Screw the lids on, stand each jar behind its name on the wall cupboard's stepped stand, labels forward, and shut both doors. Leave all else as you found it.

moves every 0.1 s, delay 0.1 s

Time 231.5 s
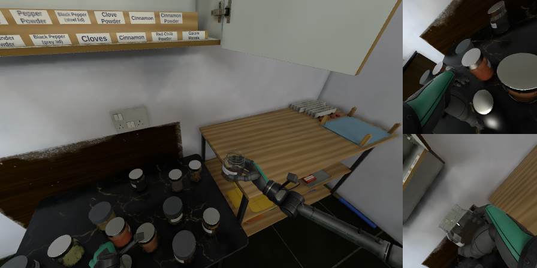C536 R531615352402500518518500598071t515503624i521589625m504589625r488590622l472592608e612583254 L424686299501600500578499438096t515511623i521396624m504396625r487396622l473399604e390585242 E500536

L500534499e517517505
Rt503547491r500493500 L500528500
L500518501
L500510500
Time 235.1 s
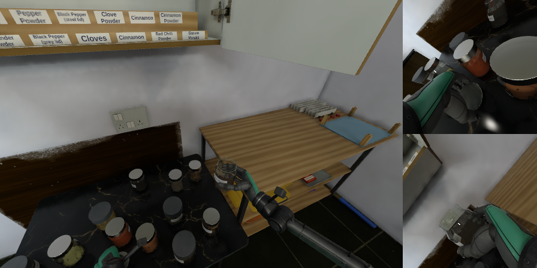C536 R521622346404500529529499596071t515503624i521589625m504589625r487590622l473592608e603596242 L424692299500600500578500438065t515493625i521413625m504413625r487419622l473417609e393588242 E500536

R481513483500509500500 L507446503500502500500e482474502
R489506491500506501500 L515446508500505500500
R496503496 L523447513500508500500
R499501499 L532449518499510500500
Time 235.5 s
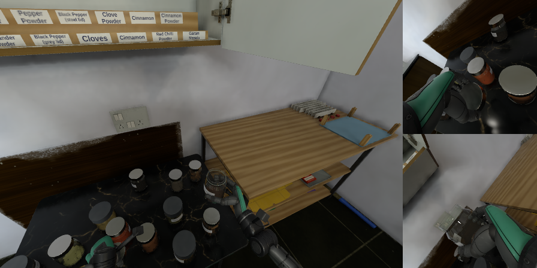C536 R513627339409500542542500591071t515503624i521589625m504589625r487590622l473592608e587607228 L427670301500600500576500435065t515493625i521413625m503413625r487419622l473417609e385578243 E500536

L539451521499513500500
L544453524500515500500
L546455524500516500500
L547456524500516500500e515511528
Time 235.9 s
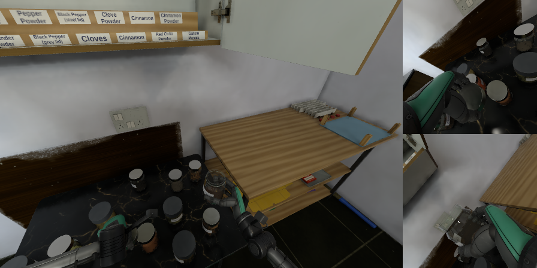C536 R513628339410500543543500590071t515503624i521589625m504589625r487590622l473592608e586607227 L441649309500600500564500423065t515493625i521413625m503413625r487419622l473417609e386578247 E500536

L547457524500517500500
L548457524500517499500
L549458523499517499500
L549458522500517500500
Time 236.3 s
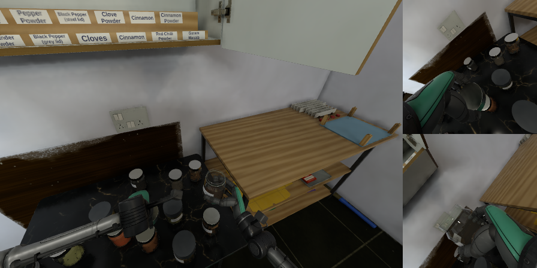C536 R513628339410500543543500590071t515503624i521589625m504589625r487590622l473592608e586607227 L461631319500600500544500410065t515493625i521413625m503413625r487419622l473417609e394582260 E500536

L549458521500518500500e531502539
L550458520500517499500e533497540
L551458519500517499500
L552459518500516500500
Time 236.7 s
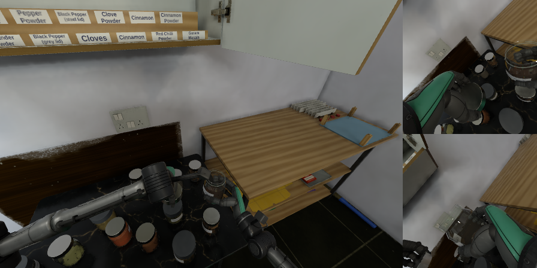C536 R513627339410500543543500590071t515503624i521589625m504589625r487590622l473592608e586607227 L481614328500600499520499402065t515493625i521413625m503413625r487419622l473417609e407584276 E500536

L553460517500516500500
L551465515500515499500
L546473513500513499500
L537481510501510499500
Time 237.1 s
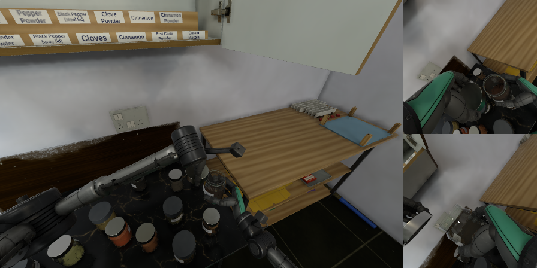C536 R513627339410500543543500590071t515503624i521589625m504589625r487590622l473592608e586607227 L503598335499600499497499400065t515493625i521413625m504413625r487419622l473417609e425580290 E500536

L527489506501506499500
L515495503500504499500e510494506
L506498501
hold
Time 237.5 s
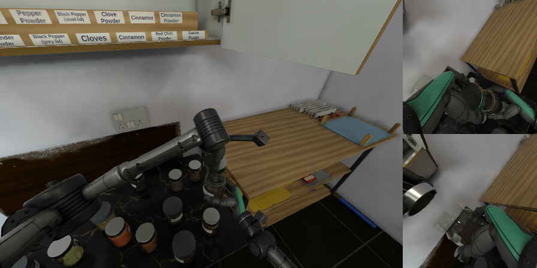C536 R513628339410500543543500590071t515503624i521589625m504589625r487590622l473592608e586607227 L515592337500600499487499401065t515493625i521413625m504413625r487419622l473417609e434577295 E500536

hold
hold
L500505500
L500511500
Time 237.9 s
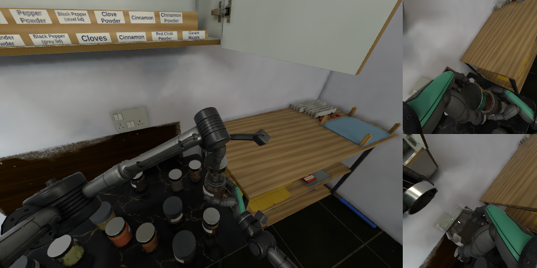C536 R513627339410500543543500590071t515503624i521589625m504589625r487590622l473592608e586607227 L515592338500600499486499401065t515493625i521413625m503413625r487419622l473417609e434576295 E500536

L499520500501500500500
L499524500
L499522499
L500515499
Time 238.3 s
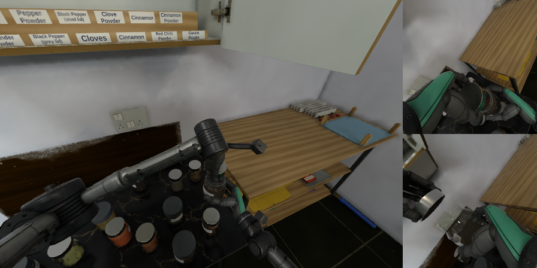C536 R513627339410500543543500590071t515503624i521589625m504589625r487590622l473592608e586607227 L515600338500600500486500401065t515493625i521413625m503413625r487419622l473417609e433579293 E500536

L500508500
Rr501492500l498500500
hold
hold
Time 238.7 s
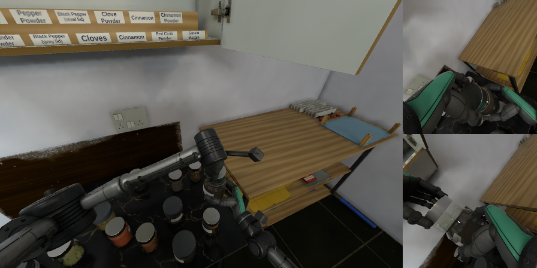C536 R513627339410500543543500590071t515503624i521589625m504589625r487590622l472592608e586607227 L515604338500600500486500401065t515493625i521413625m503413625r487419622l473417609e432581292 E500536

hold
hold
hold
hold
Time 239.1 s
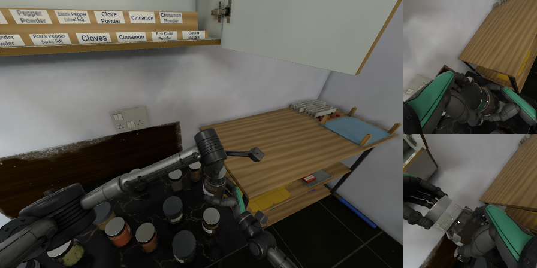C536 R513627339410500543543500590071t516503624i521589625m504589625r488590622l472592608e586607227 L515604338500600500486500401065t515493625i521413625m503413625r487419622l473417609e432581292 E500536

hold
L501501499500500501500
Rt501547491l500501500 L503502500499500502500
L504503500499500503500
L504503500
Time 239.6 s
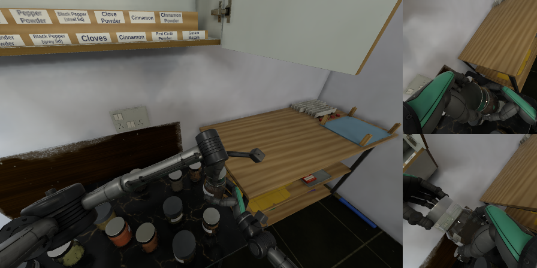C536 R513627339410500543543500590071t516503624i521589625m504589625r488590622l472592608e586607227 L516604338499600500486499401065t515493625i521413625m503413625r487419622l473417609e433581292 E500536

Rr501493500l501495502 L503504500500500502500
L502504500
L501504500
Ri499474497l500498501 L500505500
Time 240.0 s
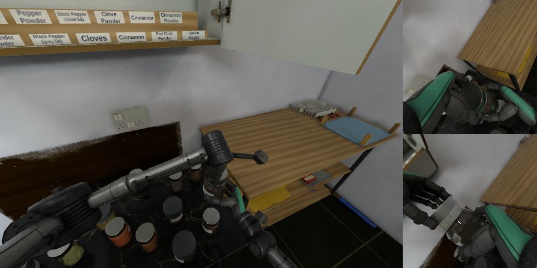C536 R513627339410500543543500590071t516503624i521589625m504589625r488590622l472590609e586607227 L517606338496600499486498401065t515493625i521413625m503413625r487419622l473417609e435581293 E500536

L499505500
L499505499
L500505499
L500505499
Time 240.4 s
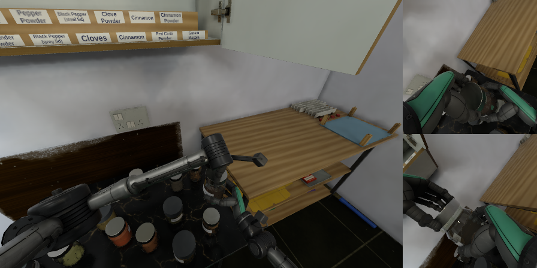C536 R513627339410500543543500590071t516503624i520589625m504589625r488590622l472590609e586607227 L517608338496600499486498401065t515493625i521413625m503413625r487419622l473417609e435581292 E500536

L499505500
Rt500548491r501493500l501499500 L499505500m502515498
L499505500
L500504499
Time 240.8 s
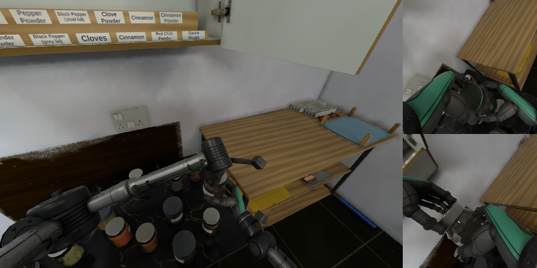C536 R513627339410500543543500590071t516503624i520589625m504589625r488590622l472590609e586607227 L516610338496600499486498401065t515493625i521413625m504413625r487419622l473417609e434582291 E500536

L500504499
hold
R500499500500500500500t503550489i501473497m501485498r500494500l500498501 L500499500500500500500
hold
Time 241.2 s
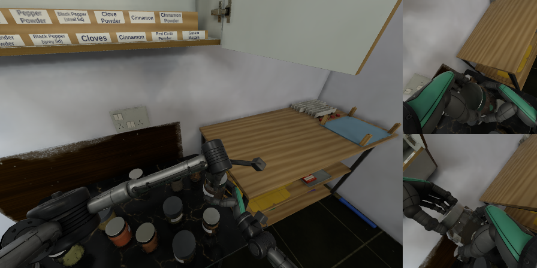C536 R513628339410500543543500590071t515503624i519589625m503588625r488589622l472590609e586607227 L517611338496600499486499401065t515493625i521413626m505413625r487419622l473417609e434583291 E500536

hold
hold
hold
hold
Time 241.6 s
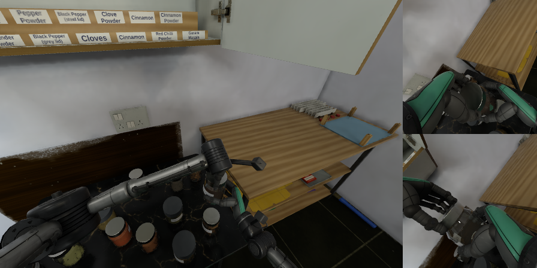C536 R513628339410500543543500590071t516503624i520589625m503588625r487589622l472590609e586607227 L517611338496600499486499401065t515493625i521413626m505413625r487419622l473417609e434583291 E500536

L499500499499510500500
L499500499499521500500
L499500500498535499500
L499500500498544499500
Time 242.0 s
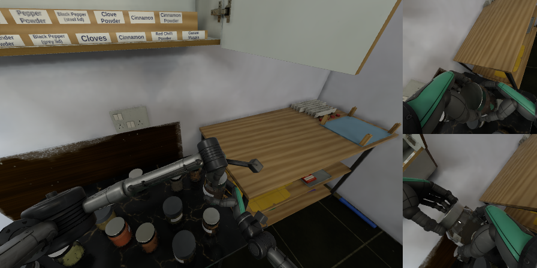C536 R513628339410500543543500590071t516503624i520589625m503588625r487589622l472590609e586607227 L516611338496600499473498404065t515493625i521413626m505413625r487419622l473417609e431582291 E500536

L499500499498550499500
L499500499498551499500
L500500500497551499500
L500500500497551499500
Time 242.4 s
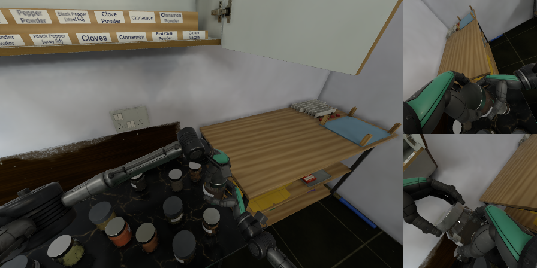C536 R513628339410500543543500590071t516503624i520588625m504588625r487589622l472590609e586607227 L516611338495600499425496434065t515493625i521413626m505413625r487419622l473417609e422577291 E500536

L500500500498551498500
L500500500498551498500
L500500500498551498500
L500500499498551499500
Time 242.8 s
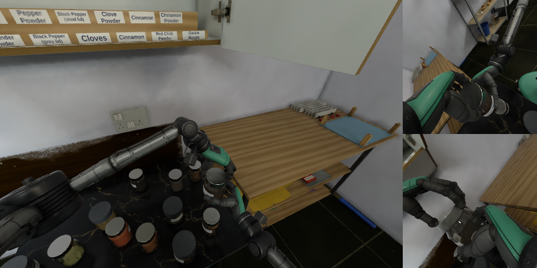C536 R513628339410500543543500590071t516503624i520588625m504588625r487589622l472590609e586607227 L516612338495600499400496509065t515493625i521413626m505413625r487419622l473417609e427573295 E500536

L501500499498551499500
L501500499498550499500
L501500500498550499500
L501501499498549499500e553470507
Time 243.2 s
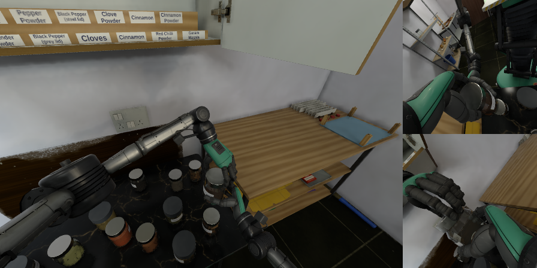C536 R513628339410500543543500590071t516503624i520588625m504588625r487589622l472590609e586607227 L516612338496600499431498572065t515494625i521413626m505413625r487419622l473417609e445567301 E500536

L501500499498541499500e545469503
L500500499499530500500
R499499500 L500500499500517500500e520487499
hold
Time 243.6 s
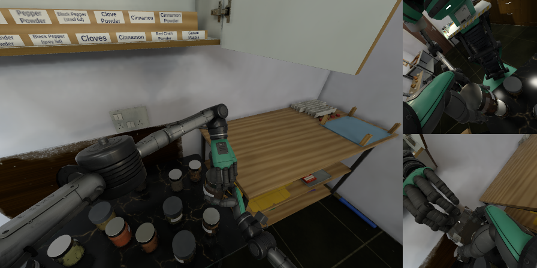C536 R513628339410500543543500590071t516503624i520588625m504588625r487589622l472590609e585607227 L516612338496600498482501598065t515494625i521413626m505413625r487419622l473417609e463556303 E500536

L499500500
hold
Lt501466495i499522498m501510499
L500500500500499500500t500488500i499507500m500504500
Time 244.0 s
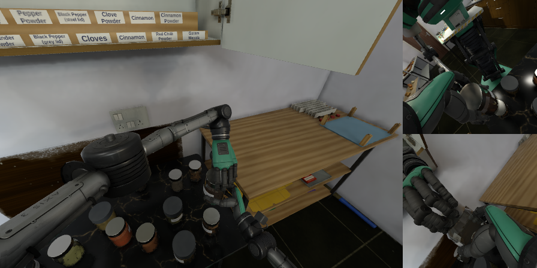C536 R513628339410500543543500590070t516503624i520588625m504588625r487589622l472590609e586607227 L516612338496600499487501599065t516494625i521413626m505413625r487419622l473417609e465555303 E500536

L500500500500498500500t500501500i500499500m500499500r500499500
L500500500500497500500t500501500i500499500m500499500r500498500l500498500
L500500500500497500500t500501500i500498500m500498500r500497500l500497500
L500500500500496500500t500501500i500498500m500498500r500497500l500497500
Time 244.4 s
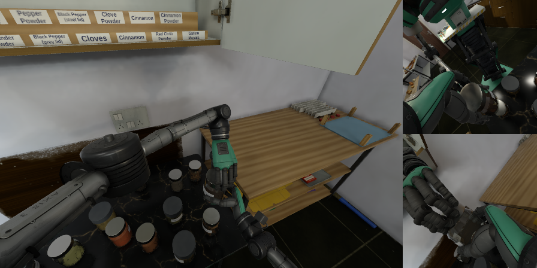C536 R513628339410500543543500590070t516503624i520588625m504588625r487589622l472590609e586607227 L516612338496600499484501599070t515497625i521411626m504411626r487418622l473416609e464555303 E500536

Rt502549490m501486498l501499500 L500500499500495500500t501505500i500495500m500495500r500493500l501497500
L500500499501493500500t500510500i500490500m500490500r500485500l500491498
L500499500501489500500t500507500i500493500m500493500l500491497e484500503
Rt502549489l500497501 L499499500501482500500t500502500i500498500l499492497
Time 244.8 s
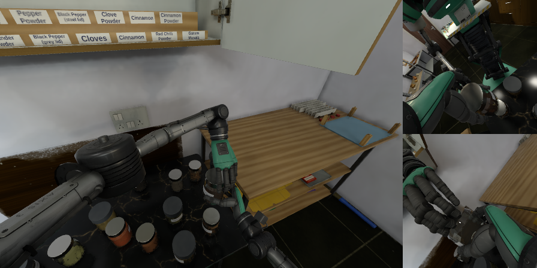C536 R513628339410500543543500590071t516503624i520588625m504588625r488589622l473589609e586607227 L516612338496600499476500597087t515505625i521402626m504403626r487405622l473407608e461556303 E500536

L499500500501474500500
L499500500501461500500t500499500
L499500500502450501500e442512496
Rt501548490m500486498l500499500 L499500500502444501500
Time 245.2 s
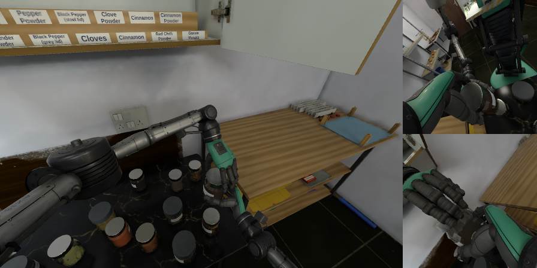C536 R513628339410500543543500590071t517503624i520588625m504588625r488589622l473589609e586607227 L516612338496600499436498577087t515505625i521402626m504402626r487401622l472402606e448559304 E500536

Ri500474498r500495500 L500500499502444500500
Rt501546491i500475498l500498500 L501499499502446499500e451500487
Rm501487498 L501500499503447500500
Rl500497501 L501500499503448500500e472500489
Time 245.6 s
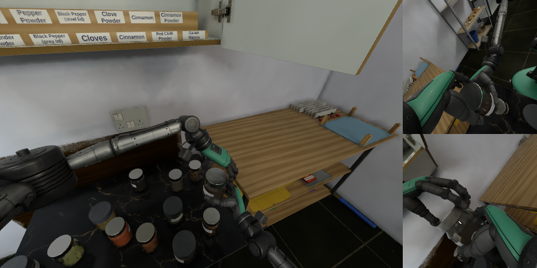C536 R513628339410500543543500590071t516503624i519589625m503588625r487589622l473589609e586607227 L516612338495600499401496509087t515505625i521402626m504402626r487401622l472402606e426561300 E500536

L501501499502449500500e486519487
L501500500502448500500e497528488
L500501501502447501500
L501500501503451501500
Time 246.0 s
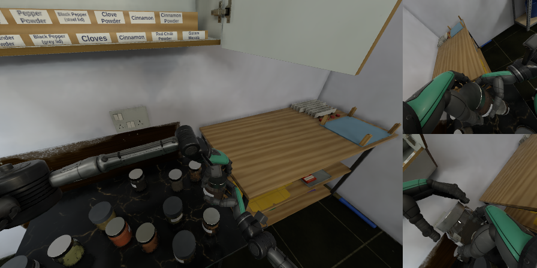C536 R513628339410500543543500590071t516503624i519589625m504588625r487589622l472588609e586607227 L516613338496600498420496440087t515505625i521402626m504402626r487401622l472402606e418566295 E500536

L501500501502461501500
L501500500502474500500
hold
L499500500500497501500
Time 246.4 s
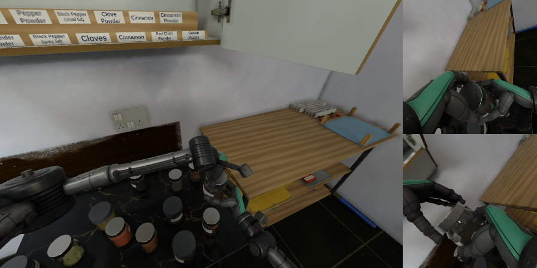C536 R513628339410500543543500590071t516503624i519589625m504588625r487589622l472588609e586607227 L517612338497600499458498409087t515505625i521402626m504402626r487401622l472402606e424571295 E500536

hold
hold
Lt500495500i500504500m500505500r500505500l500505502
Lt500490500i500510500m500510500r500510500l500509504
Lt499490500i500510500m500511500r500511500l500509503
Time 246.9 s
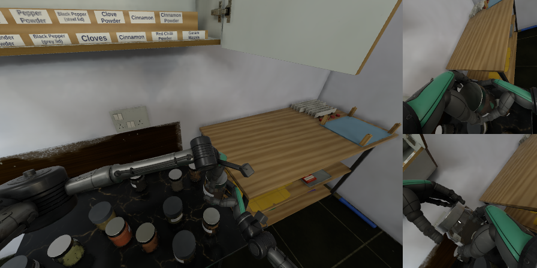C536 R513628339410500543543500590071t516503624i519589625m504588625r487589622l472588609e586607227 L517612338496600499458497409084t515503625i521404626m504403626r487403622l472403606e424571295 E500536

Lt499490500i500510500m500512500r500511500l501509501
Lt500501500i500498500m499500500r500505500l501503500
Lt501484500i499506500m500503499
Lt502465496i499516499m500507498
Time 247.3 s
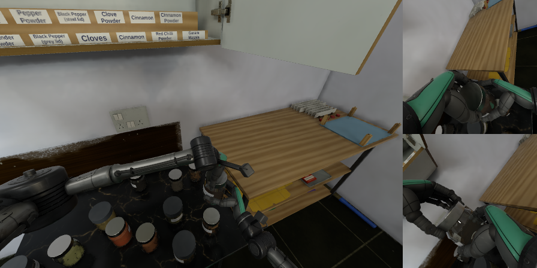C536 R513628339410500543543500590071t516503624i519589625m504588625r487589622l472588609e586607227 L517612338496600499458497409070t515497625i521411626m504412626r487416622l473414609e425571295 E500536

Lt503453490i499524498m500512498
Rt500546491r501495500l500499500 Lm500513498
Lt502455489i499527497m501516498r500503500l500503500
Li499527496
Ri501474498l500497501
Lm501517497
L500500500500506500500
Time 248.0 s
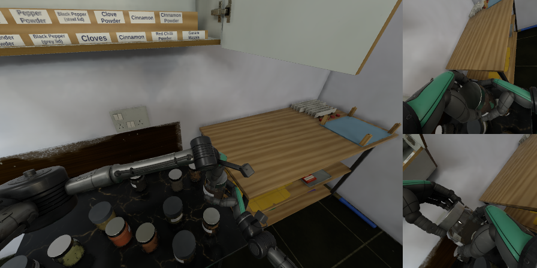C536 R513628339410500543543501590071t516503624i520589625m504588625r488589622l472589609e586607227 L517613338496600499458497409065t516492625i521412626m504412625r487418622l473416609e424571295 E500536

L500500500500516500500
L499500500499530500500
L499500500498544499500
L499500500498551499500e487484502
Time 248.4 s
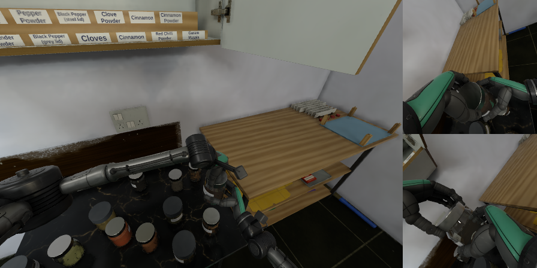C536 R513628339410500543543501590071t516503624i520589625m504588625r488589622l472588609e586607227 L516613338495600499440496420065t516493625i521412625m504412625r487418622l473416609e421570295 E500536

Rl500498500 L499499501498553498500
L499499501498552498500
L500499501498553498500
L500500500498553499500t500456489m501516498
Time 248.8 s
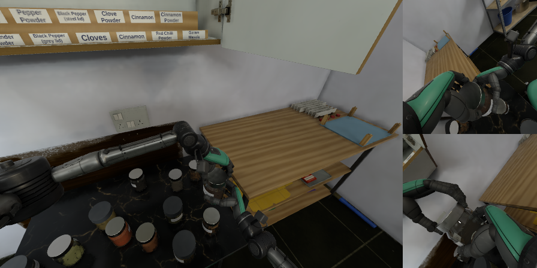C536 R513628339410500543543501590071t516503624i520589625m504588625r488589622l472588609e586607227 L516613338495600499402495481065t517492625i521412625m504412625r487418622l473416609e420565296 E500536

L501500500498549498500
L501500500498542498500e536494511
Rl500497501 L501499500498533499500
L500499499499526500500t495456489e526489508
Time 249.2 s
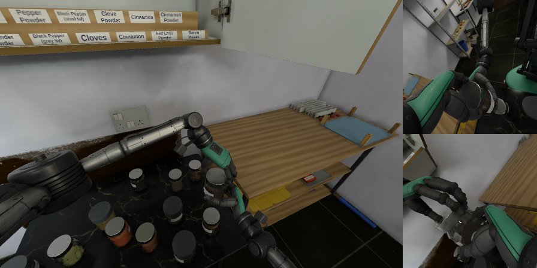C536 R513628339410500543543501590069t516504624i520588625m504588625r488589622l472589609e585607226 L516613338496600499411497546064t520492625i520411625m503412625r487418622l473416609e433564301 E500536

Rt501542492i500476498r500495500l500496501 L499500499499521500500
Rt501541493i500477498m500488499 L499499499499517500500t490457489i502528497
Rt501540494i500478499 L499499499499511500500t488458489i502529497
Rt501539494i500479499m500489499
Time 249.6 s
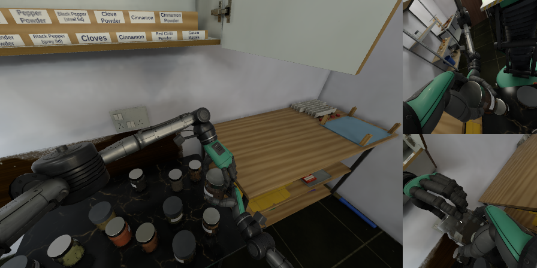C536 R513628339411500545545500589069t516504624i520588625m504587625r488588622l472589609e584608225 L516613338496600499428498569064t524491625i519411625m502413625r487418622l473416609e442561303 E500536

Rt501538495i500480499 Lt486457489m504516497
Rt501537495 Lt485457488i503529497
L499499499500504500500t484457488r501506499
Rt501539494i500478499 L499499499500507500500
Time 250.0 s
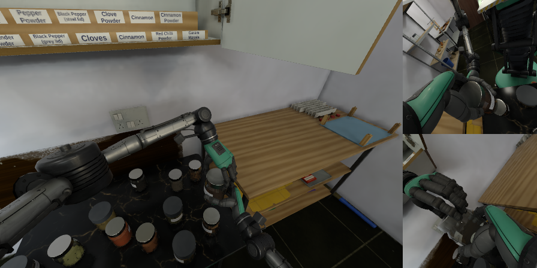C536 R513628339411500545545500589068t516504624i520588625m504587625r488588622l472589609e583608225 L516613338496600498429499571064t522491625i519411625m502412625r487418622l473416609e442561303 E500536

Rt501540493i500478498 L499499499500510500500t484456488m504517497r501504499
L499499499500510501500r500502500
L499499499500510501500
Lt484457488r501504500
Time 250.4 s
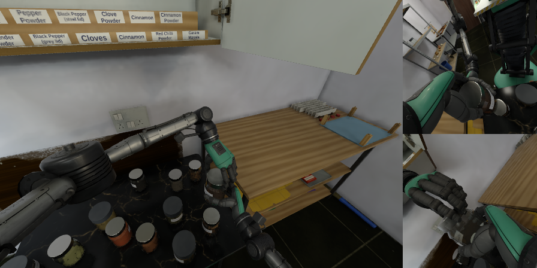C536 R513628339411500546546500589068t516505624i520588625m504587625r488588622l472589609e582608225 L516613338497600498434499575065t521492625i520411625m503412625r487419622l473416609e445561303 E500536

Rt501538494i500479499
Rt501534495i500481499m501492499r500496500l500494501 Lt486459489i501528497r501506499
Rt500529497i500484500m501494499
Rt500525498i500486500m500495499r500497500 L497500501501504501500
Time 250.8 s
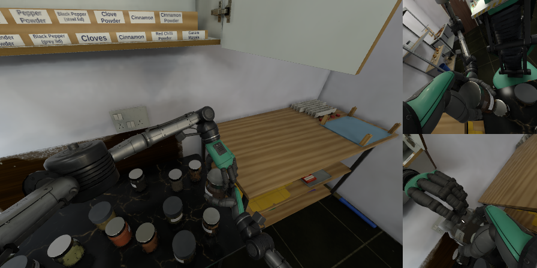C536 R512628339411500546546500589065t516506624i520587625m504585625r488587622l472589608e582608225 L517613338497600498437500578065t517491625i521411625m503411625r487418622l473416609e446560303 E500536

Rt500522498i500487500m500496499 L497500501501506501500
Rt499521499i500488500 L498499501501508501500
Ri500488500m500497500 L497499501501508501500
Rt499520499l500495501 L497500501501508501500
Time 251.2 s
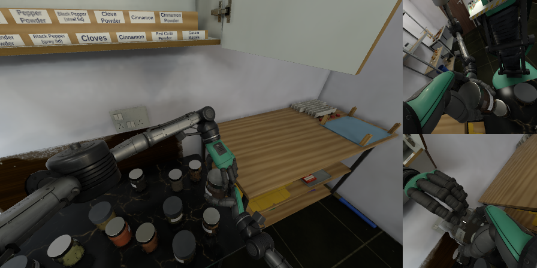C536 R512628339411500545545500589065t516506624i520587625m504585625r488586622l472588608e583608225 L517613338497600498440500580065t514491625i522411625m503410625r487417622l473416609e448560303 E500536

Rt500522499
Rt500526498i500486500m500495499
Rt500528498i500485500r500497500l500494501 Lt491460489i500527497
Rt500528497m500494499
L498499500501501501500
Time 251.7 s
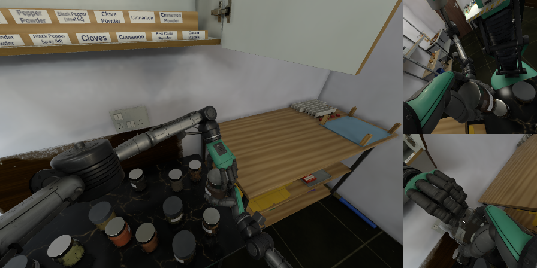C536 R512628339411500545545500589065t516506624i520587625m504585625r488586622l472588608e583608225 L516613338497600498444500583065t514492625i522411625m504410625r487417622l473416609e449560304 E500536

Rt500529497i501484500l500493502 L498499500502496501500
L498499501502491501500t492459490
L497499501502489501500t495458489i499526497
Rl501494501 L497499501501489501500e485499500
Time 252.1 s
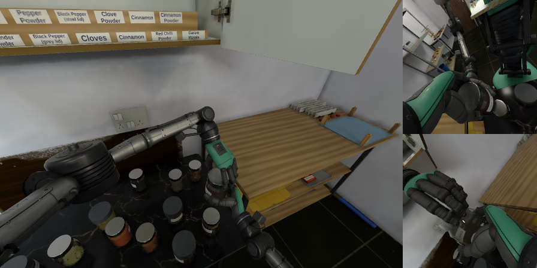C536 R512628339411500545545500589065t517506624i520587625m504585625r488586622l472588608e583608226 L516613338497600498436500577065t509492624i524412625m505410625r487416622l473416609e446561303 E500536

L498500501501493501500t500460491i497524498r500507499
Lt503461492m501518498
Lt505462493i497523498
L498499502t506462493i497523498
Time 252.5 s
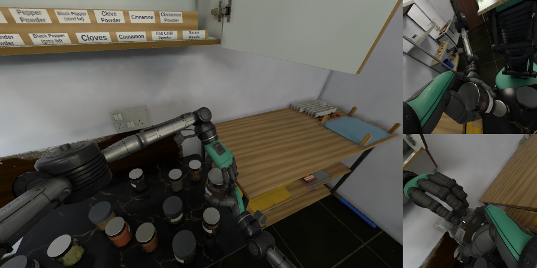C536 R512628339410500543543500590065t517506624i520587625m504585625r488586622l472588608e585607227 L516613337497600497430500571065t507491624i524413625m506410625r487416621l473416609e442561303 E500536

R500499500500500500500t498528497 Lt506462493
Lt507462493
hold
Lt508461493i496523498m500517498
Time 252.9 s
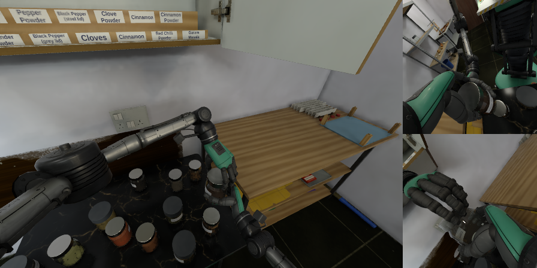C536 R512627339410500543543500590065t516506624i520587625m504585625r488586622l472588608e585607227 L516613337497600497431500572065t509492624i524413625m506410625r487417621l473416609e442561303 E500536

Rt499522499i500487500m501495500l500495501 Lt509458491i496524497m500518497
Rt500509500i500495500m500498500r500499500l500498501 Lt510457490i496526497r500507500
Rt500499500i500501500m500501500r500501500l500501500 Lt510456490
Ri500501500m500502500r500502500l500501500
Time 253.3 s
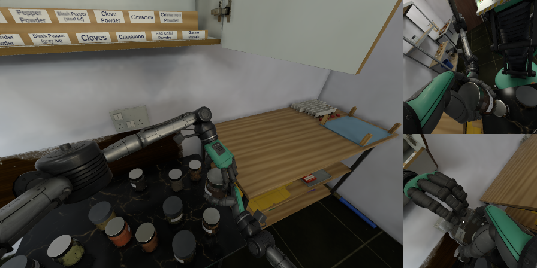C536 R512627339410500543543500590066t516505624i520587625m504585625r488586622l472589608e585607227 L516613337497600498431500572065t510492624i523413625m506411625r487417621l473416609e442561303 E500536

Rt500499500i500502500r500502500l500501500 Lt510456489m500518497
Rt501499500i500501500m500502499r500502500l500501500
Rt501497500i500504500m500506499r500505500l500504499 Lr501503500
Rt500491500i501510500m500512499r500510499l501507498 Li497527497m501517498r501501500
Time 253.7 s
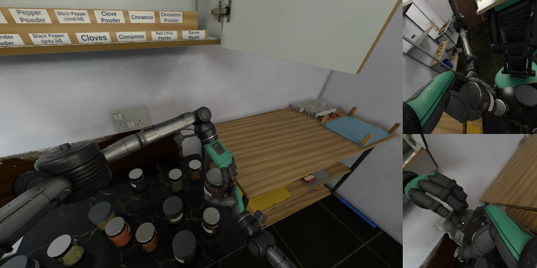C536 R512627339410500543543500590073t516502624i520591625m504589625r487589622l472591608e585607227 L516613338496600498430499572065t517492625i522412625m505412625r486420622l473416609e442560303 E500536

Rt500486499i501513500m500517500r500515499l500509496
Rt499489499i500508500m500512500r500512500l500509496 Lt501456489
Rt500495499i500504499m500505500
Rr500502500
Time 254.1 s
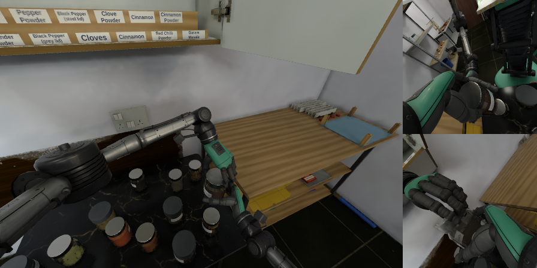C536 R512627339410500543543500590096t515488623i521604625m504605625r487605622l472602603e585607227 L516613338496600498430498571065t518492625i522412625m504412625r487419622l473416609e442560303 E500536

Rt500501501
Lt501457490r501503499
R500500499
R502500498 Lt500458490i498527497r501502500
